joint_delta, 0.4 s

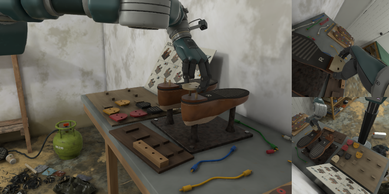R joints 86 51 -92 99 62 -113 137, 530 -298 1022, 0 0 -100, -4 -100 0, 56, tips 15 8 125, 24 80 125, 6 78 125, -10 41 58, -22 41 53. Torso joints 763. Base. Camera 51 -860 1226, 46 83 -32, 87 -49 0

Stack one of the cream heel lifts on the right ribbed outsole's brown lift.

R517505464500509524506485t500507500i500498500m500496499r500500500l500500500 B500500500
